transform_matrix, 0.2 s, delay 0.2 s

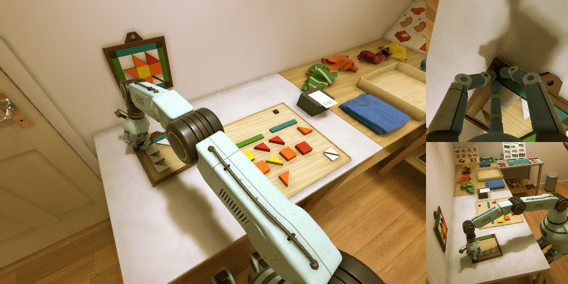R 642 240 35, -4 24 -97, 16 -96 -24, 13, tips 0 -11 144, 15 6 146, -16 6 146. Base. Camera 45 177 664, 58 -27 -77, -43 -90 0
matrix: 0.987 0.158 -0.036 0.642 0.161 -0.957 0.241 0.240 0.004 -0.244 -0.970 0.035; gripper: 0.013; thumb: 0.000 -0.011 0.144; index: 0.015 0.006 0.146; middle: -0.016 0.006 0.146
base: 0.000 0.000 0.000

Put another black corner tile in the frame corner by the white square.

matrix: 0.987 0.158 -0.035 0.641 0.162 -0.957 0.242 0.242 0.005 -0.244 -0.970 0.035; gripper: 0.023; thumb: 0.000 -0.019 0.147; index: 0.017 0.009 0.146; middle: -0.017 0.010 0.146
